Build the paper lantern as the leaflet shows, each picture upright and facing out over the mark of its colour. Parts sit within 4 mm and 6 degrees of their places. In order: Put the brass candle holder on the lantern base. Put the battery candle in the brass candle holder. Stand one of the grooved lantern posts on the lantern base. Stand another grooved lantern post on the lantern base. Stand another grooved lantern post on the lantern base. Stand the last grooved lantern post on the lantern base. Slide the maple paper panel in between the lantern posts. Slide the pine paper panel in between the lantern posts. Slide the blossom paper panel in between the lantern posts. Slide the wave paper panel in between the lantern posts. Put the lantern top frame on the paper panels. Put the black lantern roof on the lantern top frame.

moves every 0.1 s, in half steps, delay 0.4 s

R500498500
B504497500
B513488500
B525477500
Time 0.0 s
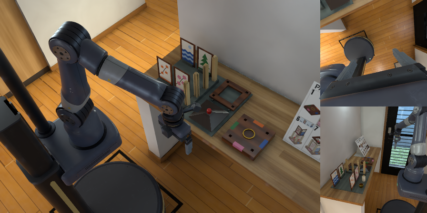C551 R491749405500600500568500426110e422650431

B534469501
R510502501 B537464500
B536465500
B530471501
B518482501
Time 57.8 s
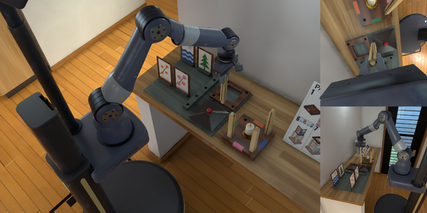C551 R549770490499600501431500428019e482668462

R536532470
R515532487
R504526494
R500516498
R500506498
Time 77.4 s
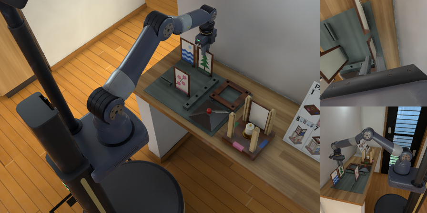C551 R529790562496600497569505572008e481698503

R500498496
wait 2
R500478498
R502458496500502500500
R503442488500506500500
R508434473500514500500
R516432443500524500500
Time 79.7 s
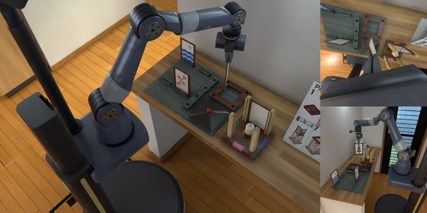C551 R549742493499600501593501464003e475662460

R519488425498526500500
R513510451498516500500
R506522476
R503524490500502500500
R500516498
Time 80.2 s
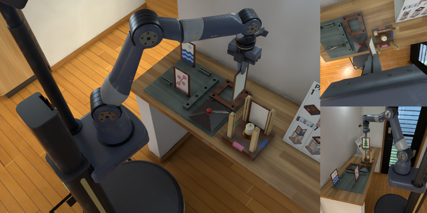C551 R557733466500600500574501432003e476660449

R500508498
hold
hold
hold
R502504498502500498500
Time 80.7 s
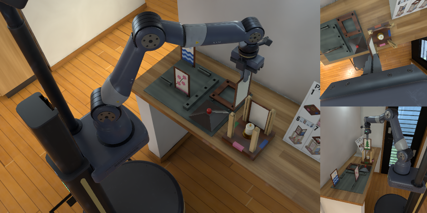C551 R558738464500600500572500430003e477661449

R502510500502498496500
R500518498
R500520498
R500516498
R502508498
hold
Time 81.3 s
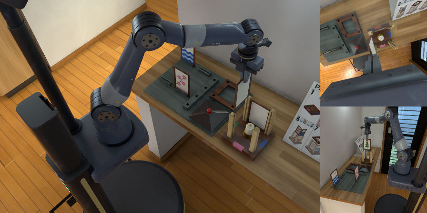C551 R558740464501600501572499431003e477661449

hold
hold
hold
R500500496
R500502496
R500506496
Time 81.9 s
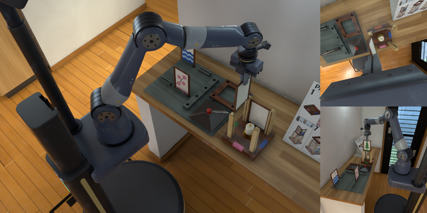C551 R558743464501600500572499431003e478662449

R500510498
R500512498
R500510496
R500508496
hold
hold
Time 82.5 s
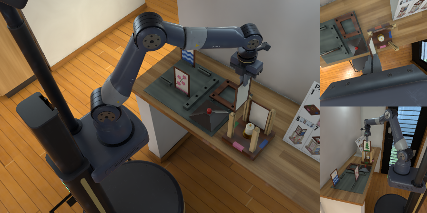C551 R558745464501600500572499431003e478662449

hold
R500516498
R500538498
R500562498
R500576496502500500500
R500586498
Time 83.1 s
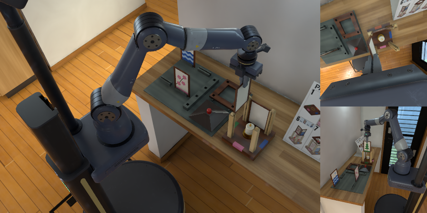C551 R558746464502600501572499431003e479662449

R500588498
R500588498
R500580498
R500564498
R500548498500500500517
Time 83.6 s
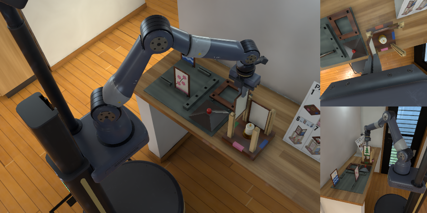C551 R558766464501600501572500431003e485668450

R500526496
hold
hold
hold
hold
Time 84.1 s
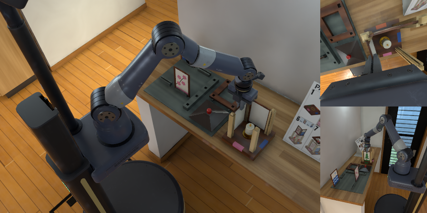C551 R558784464501600501572500431011e492674451

hold
R500478498
R498456498
R492442502500506500500
R485442513500514500506
R462454540500528500500
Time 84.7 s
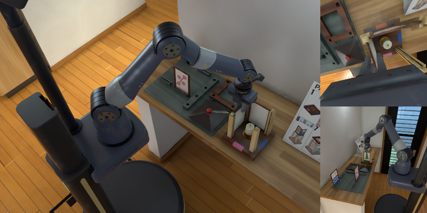C551 R558782464501600501572500431020e491673451

R438474566500540500500
R421486583498552500500
R414494592498562502500
R414498594498568502500
R414500594498572502500
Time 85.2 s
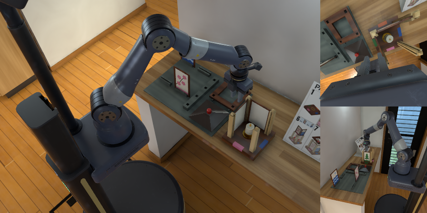C551 R550770473502600500557499418026e481665454

R412500592500574502500
R410502594500574502500
R412504594500572502500
R414506594500568502500
R416508591500562502500
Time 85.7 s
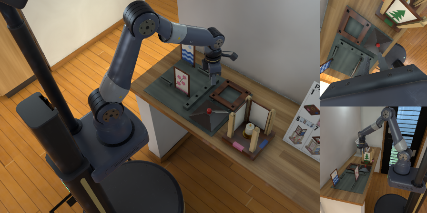C551 R527770499500600497497497400026e469659465

R419514585500556502500
R440528562500542502500
R462538538500528502500
R483536517502514502500
R494526502
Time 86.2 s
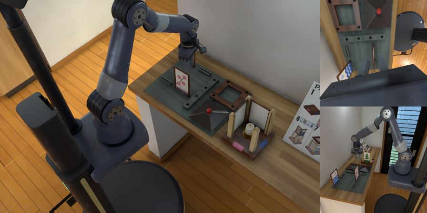C551 R503772524498600497441496420026e460660476

R498516496
R500508496500500500500
hold
hold
hold
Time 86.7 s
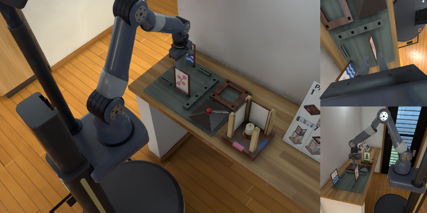C551 R498780530496600497431496428026e461663482

R500508498
R500520498
R500532498
R500536496500500498500
R498532496
R498524496
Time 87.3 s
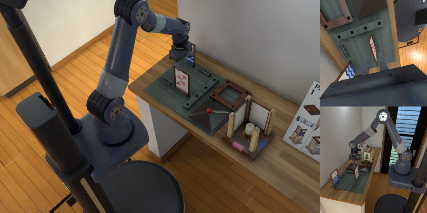C551 R498783530496600497431495428026e462664484

R500512496
hold
hold
R500498498500502500474
hold
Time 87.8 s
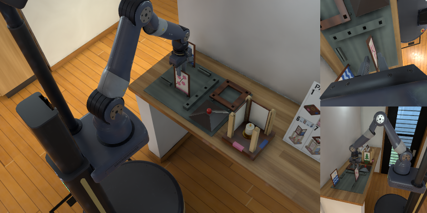C551 R497790530497600497431496428026e464668487

hold
hold
hold
hold
hold
hold
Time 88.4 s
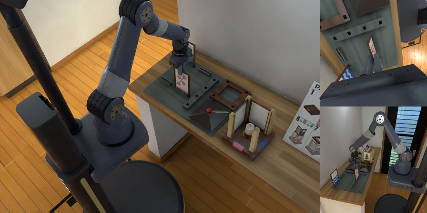C551 R497790530497600497430496429004e464668487

R502478498
R504456496
R511438487
R520430473
R537426446
R553428421
R562432408502498500500
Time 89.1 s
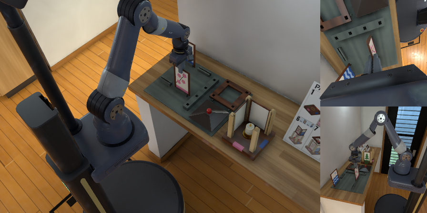C551 R498784530497600497430496429003e462664483

R564436406
R566436404
R566438404500500498500
R566438402
R566438402
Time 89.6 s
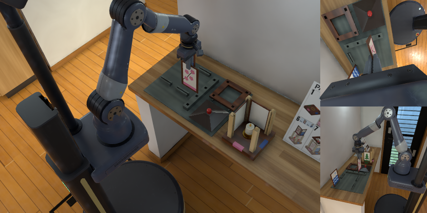C551 R511765512497600498431497428003e460656466

R566440402
R568440402500500498500
R568440402502500498500
R568442402
R568446402
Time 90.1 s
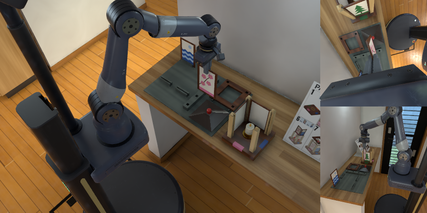C551 R529748486498600499431498428003e460653454

R568452400
R564466404500500498500
R557484414
R540514439
R522540467
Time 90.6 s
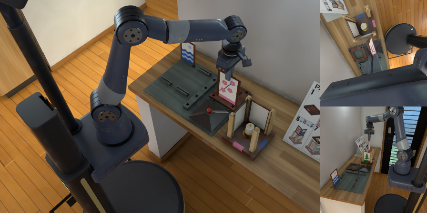C551 R547733460499600500431499428003e468656445

R509544485
R502532494
R500518498502500500500
R500508498
hold
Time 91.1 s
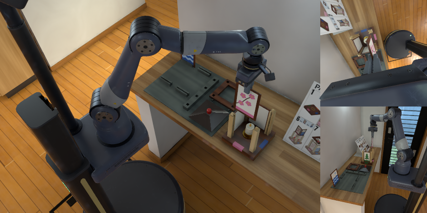C551 R558735444499600500431500428003e476660441

hold
hold
R502504496
R502510496
R502516496
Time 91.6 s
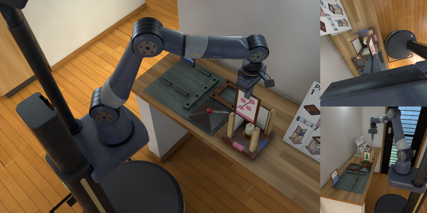C551 R558739444500600501431500428003e477661441

R502518498
R500514498
R500506498
hold
hold
hold
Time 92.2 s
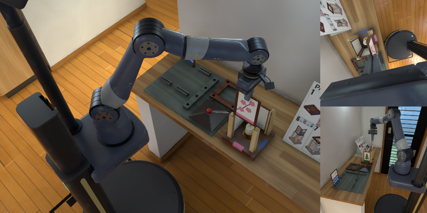C551 R559742444499600501431500428003e478662441

R500500498498500498500
R498504498
R498508498
R500510498
R502510498
R500510498
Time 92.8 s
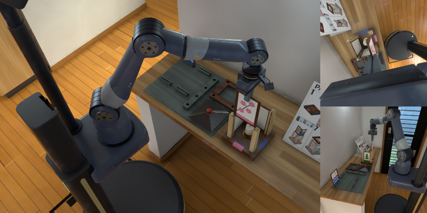C551 R559743444500600500431500428003e478661441

R500510496
hold
hold
hold
R500518498
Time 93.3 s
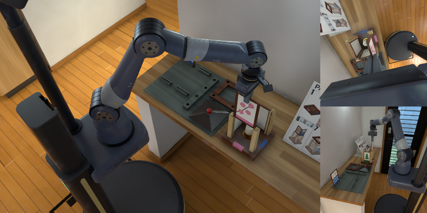C551 R559746444500600500431500428003e478662441

R500540498
R500560498
R500574498
R500586498
R500590498
R500588496
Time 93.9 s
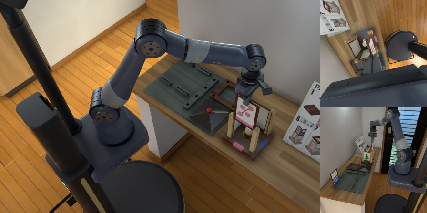C551 R559752444500600500431500428003e481663441

R500580498
R500564498
R500548498500500498517
R500524498
R500508498
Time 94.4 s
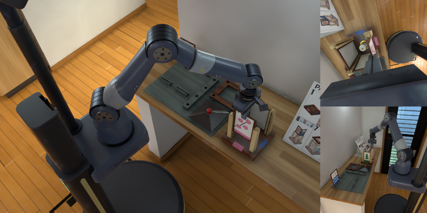C551 R559776444500600500431500428003e489671441

hold
hold
R500498496
hold
hold
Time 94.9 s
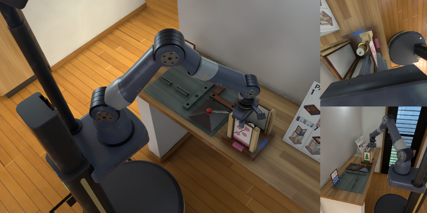C551 R559784444501600499431500428020e492674442

hold
R500480498
R500460498
R498448502
R495448512500500502506
R485456541
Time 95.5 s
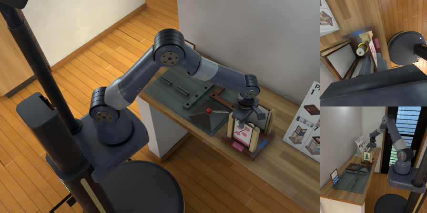C551 R558784444501600499431500428020e491673441

R474470572
R466484594
R461490607
R459494611500500502500
R459496613
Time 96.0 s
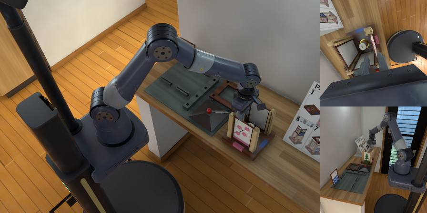C551 R556772451500600499431500428026e485667446

R459500611
R459500613500500502500
R459498613
R459500613
R459500613500500502500
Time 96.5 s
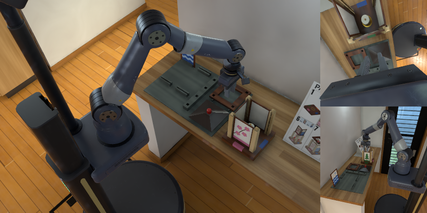C551 R545770481500600499431499428026e478664459

R459500613
R459500611
R459500613
R459500613500500502500
R459500613
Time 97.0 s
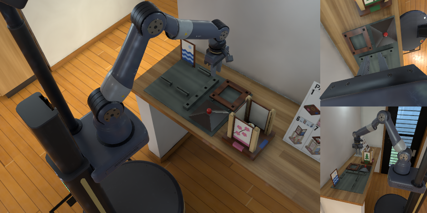C551 R534770513498600498431497428026e475667474

R459502613
R457502613500500502500
R459504611
R459506611
R461510607
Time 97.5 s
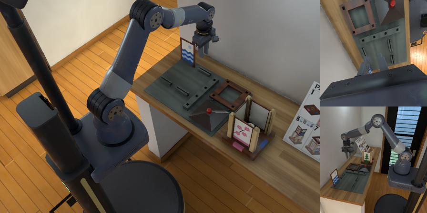C551 R523770544498600497431496428026e472675491

R462516599
R472526570
R482532539
R493530514
R496524502
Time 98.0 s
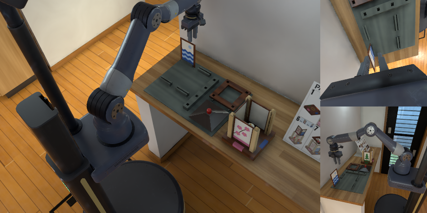C551 R511773575497600496431495428026e469693508

R500514496500500502500
R500506494
hold
hold
R500498496
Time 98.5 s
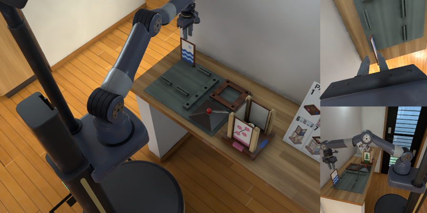C551 R508780584496600496431495428026e469701513

hold
R500500496
R498508496
R496518494502500498500
R494528492
R496530494
R498530494
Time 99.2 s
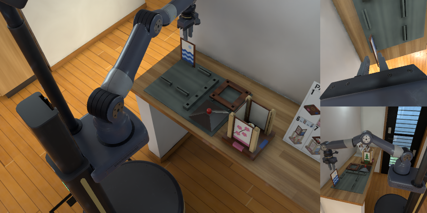C551 R508781584496600496431494428026e469701513

R498524494
hold
R500502496
hold
R500498496500500500474
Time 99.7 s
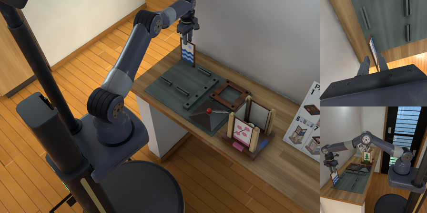C551 R507789583497600497431496428026e469703514

hold
hold
hold
hold
hold
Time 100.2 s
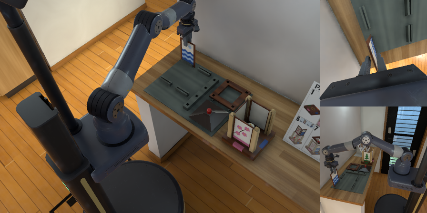C551 R507790583497600497431495428011e469703514

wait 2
R500480498
R502458496
R505444488502496500500
R512440475502492500500
R527440446500486500500
R541444419500480500500
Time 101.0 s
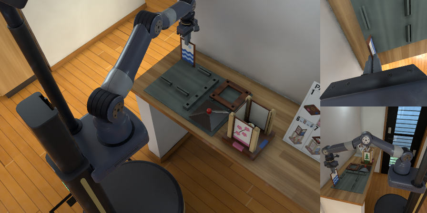C551 R507788583496600497431495428003e469701513

R550448401500476500500
R552450395500472498500
R552452395500468498500
R552454395500468500500
R551456393500466500500
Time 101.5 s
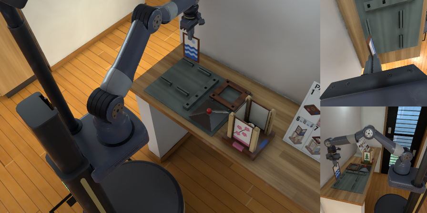C551 R515773570497600498440496420003e471685502

R552456395500464500500
R553456392500464500500
R555456392500464500500
R553456392500462498500
R551458393500462498500
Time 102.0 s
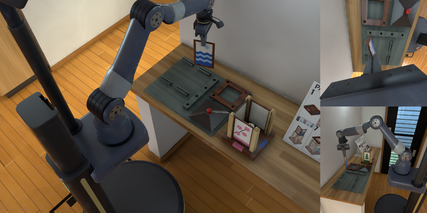C551 R529761542499600498467498406003e473671484

R553458390502462500500
R555458392502460500500
R553458392500460500500
R552460395500462500500
R553460392500464500500
